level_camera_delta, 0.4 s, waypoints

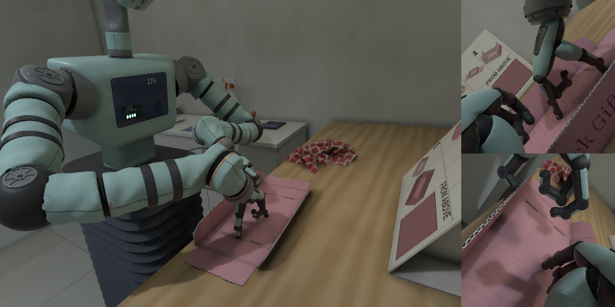R 22 367 524, -1 100 -1, 70 1 72, 60, tips 12 -9 103, 12 91 103, 5 37 62. L 16 332 621, 22 96 -20, -70 29 65, 30, tips 14 -10 91, 13 -68 91, 5 -37 63. Base. Camera 376, -3 34 94, 100 8 0

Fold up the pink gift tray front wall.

R499506500499500501485t501504501i503489504m500500500 L526508491504500503498t498499499i500501500m500501499 B500500500
